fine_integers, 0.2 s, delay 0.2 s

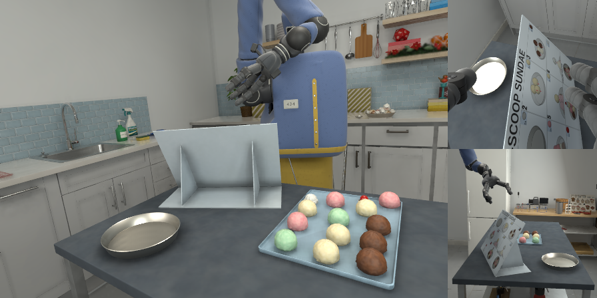R 542 -223 370, 25 -79 -56, -95 -8 -31, 106, tips 0 -65 177, 15 64 179, -15 64 179. Camera 1425 -34 371, -94 -26 -20, -25 96 -9
54236,-22297,36978,16803,-18094,11840,10599,0,-6478,17740,1517,6371,17860,-1517,6372,17860

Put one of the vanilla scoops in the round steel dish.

48738,-20946,35303,13068,-23257,9725,11115,0,-6752,17730,1517,6643,17837,-1517,6644,17837
